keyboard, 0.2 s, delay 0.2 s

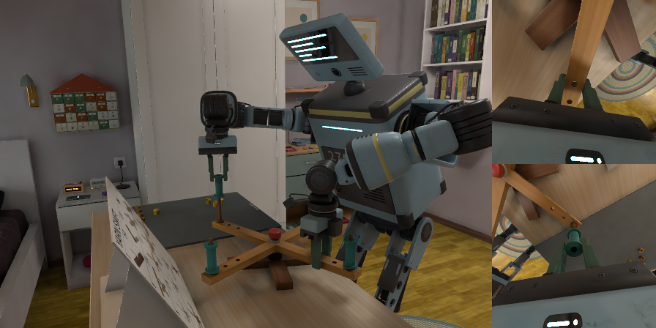R -90 272 1061, -1 100 2, -99 -1 -10, 29. L 169 423 810, 0 100 0, 69 0 72, 32. Base. Camera 482, -1 22 98, 100 3 0

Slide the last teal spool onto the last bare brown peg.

R> f4 s1 x9 L> x9
